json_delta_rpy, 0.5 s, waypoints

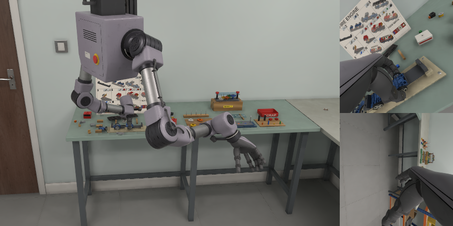R 321 -551 192, -23 -61 -76, 95 2 -30, 96, tips 15 -12 123, 26 105 124, 5 106 125, -16 106 122, -40 102 103. L 317 396 33, 0 0 -100, -50 -86 0, 47, tips 15 -13 125, 23 -75 126, 5 -75 125, -12 -43 56, -28 -40 51. Base. Camera -653 -1281 934, 56 73 -39, 80 -60 2

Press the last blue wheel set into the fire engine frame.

{"right": {"position": {"x": -0.3, "y": -0.2, "z": -0.2}}, "left": {"position": {"x": 0.0, "y": 0.0, "z": 2.0}, "grip": 0.59, "thumb": {"thumb_x": 0.0, "thumb_y": 2.9, "thumb_z": 0.0}, "index": {"index_x": 1.0, "index_y": -7.0, "index_z": 0.0}, "middle": {"middle_x": 0.0, "middle_y": -7.0, "middle_z": 0.0}, "ring": {"ring_x": 0.1, "ring_y": 1.9, "ring_z": 8.5}, "little": {"little_x": 0.2, "little_y": 1.8, "little_z": 6.8}}, "base": {"forward": 0.0, "left": -0.1, "turn_left": 0.0}}
